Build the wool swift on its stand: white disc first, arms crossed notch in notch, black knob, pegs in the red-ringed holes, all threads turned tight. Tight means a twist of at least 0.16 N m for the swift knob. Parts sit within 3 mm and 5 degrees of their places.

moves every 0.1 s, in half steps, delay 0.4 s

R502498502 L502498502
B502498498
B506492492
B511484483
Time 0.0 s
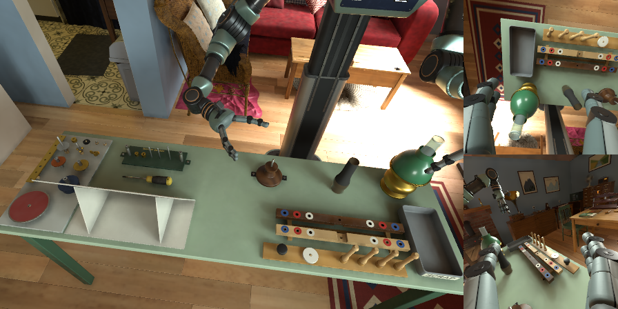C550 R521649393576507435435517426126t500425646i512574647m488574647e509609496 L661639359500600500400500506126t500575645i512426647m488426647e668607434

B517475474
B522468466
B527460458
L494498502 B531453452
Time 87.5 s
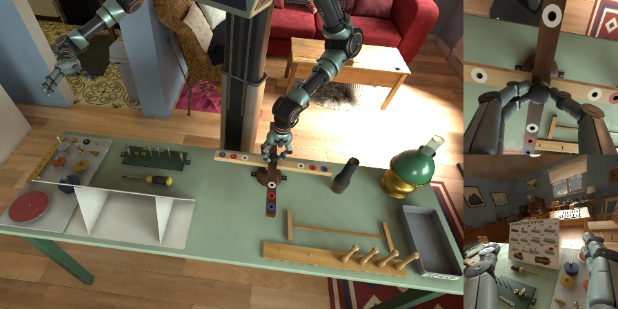C550 R363649452533507406407517468126t500425646i512574647m488574647e403610547 L551697416501600500600499492026t500521645i512478646m488479646e601609470

Lt500493498i500506499m500506499
Lt500501500i500499500m500499500
Lt500502500i500498500m500498500
Lt500503500i500497500m500497500
L502500502t500503500i500496500m500496500
Lt500505500i500496500m500495500
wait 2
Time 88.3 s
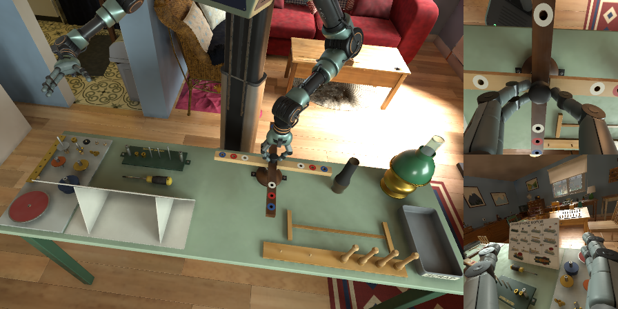C550 R363649453533507406407517468126t500425646i512574647m488574647e403610547 L551697416501600500599499487030t500524645i512476646m488477646e601608470

hold
L502496500
L502488500
L502476500500498500500
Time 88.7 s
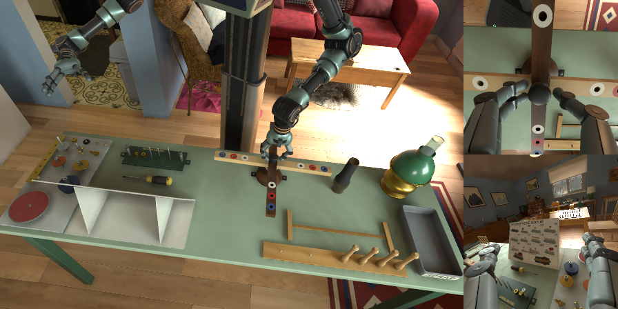C550 R363649453533507406407517468126t500425646i512574647m488574647e403610547 L551697416501600500599499486039t500529645i512472646m488472646e601609470

L502460492500490502500
L505450480500482504500
L510452460500472508500
L515458443499466510500
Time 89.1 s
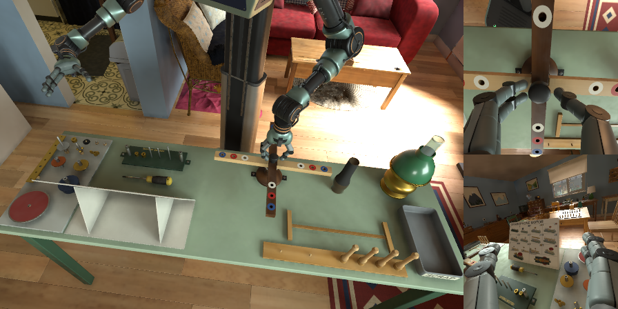C550 R363649453533507406407517468126t500425646i512574647m488574647e403610547 L551696416501600500599499486041t500530645i512472646m488472646e601608470

L522466427499464510500
L524472419500464508500
L527478417500464508500
L531480418497462510500
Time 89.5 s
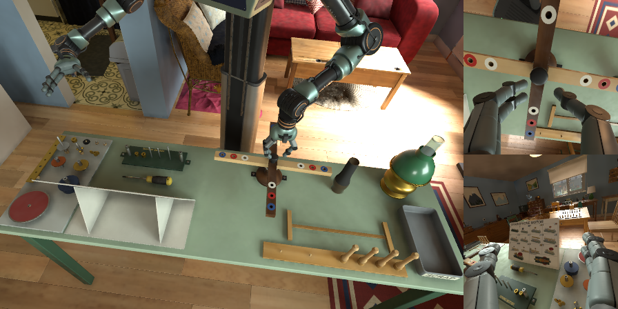C550 R363649453533507406407517468126t500425646i512574647m488574647e403610547 L552687410497600499600503501041t500530645i512472646m488472646e610601460

L535484418497462510500
L539488418496464508500
L543490414496464508500
L547492416496464508500
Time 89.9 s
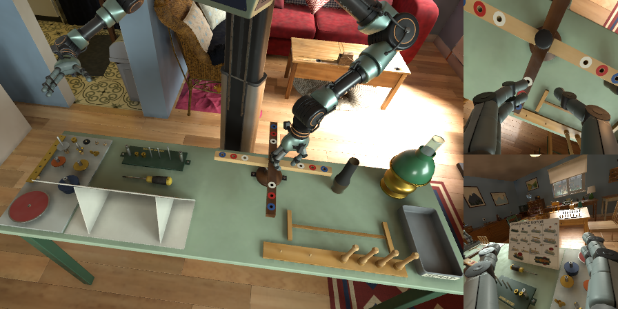C550 R363649452533507406407517468126t500425646i512574647m488574647e403610547 L557681393492600497596509527041t500530645i512472646m488472646e618585438

L549496419494464508500
L552498423494464508500
L556498425494464508500
L558500425492464506500
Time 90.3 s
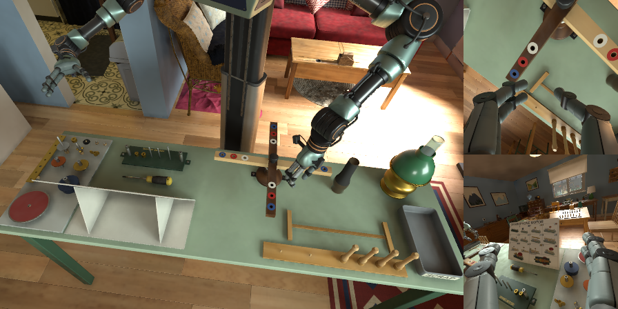C550 R363649452533507406407517468126t500425646i512574647m488574647e403610547 L565679376487599492585515551041t500530645i512472646m488472646e618572423

L560502429492464506500
L562504431492462506500
L564506435492464504500
L563510439492464504500
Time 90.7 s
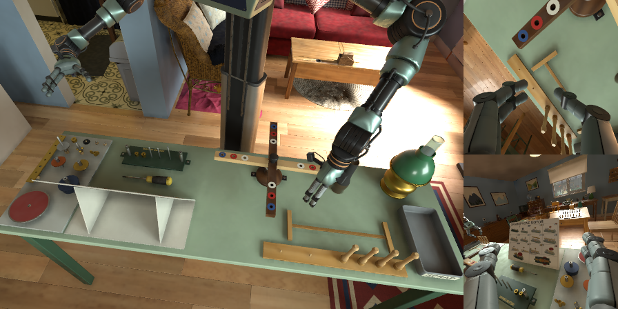C550 R363649452533507406407517468126t500425646i512574647m488574647e403610547 L576679359485598485568522570041t500530645i512472646m488472646e617570420

L563512445492464504500
L565514447490462501500
L559516453490464501500
L552520461490464501500
